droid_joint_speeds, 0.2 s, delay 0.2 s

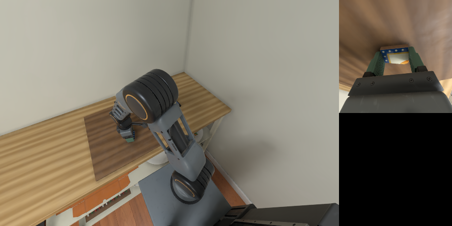R joints -22 24 118 0 39 -52, 427 145 29, 0 0 -100, -96 29 0, 59. Torso joints 462. Base. Camera 7 128 646, 56 -33 -76, -51 -86 0

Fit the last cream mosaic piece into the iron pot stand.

[0.12, -0.16, -0.04, -0.01, 0.20, 0.51, 0.41, 0.000, 0.000, 0.000, 0.00]
